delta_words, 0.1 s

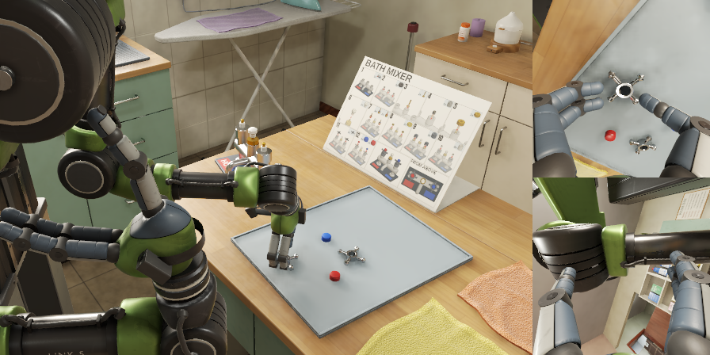R -193 262 420, -72 -69 -5, -69 72 -6, 126, tips 0 -75 146, 12 74 147, -12 74 147. L 40 778 918, 0 100 0, 28 0 96, 44, tips 0 31 130, 12 -30 131, -12 -30 131. Base. Camera 1666, 0 53 85, 100 0 0

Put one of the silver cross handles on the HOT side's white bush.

R tipaway 0i500500500m500500500 L down 21 tipaway 0 open 1t500500500i500500500m500500500 B500500500
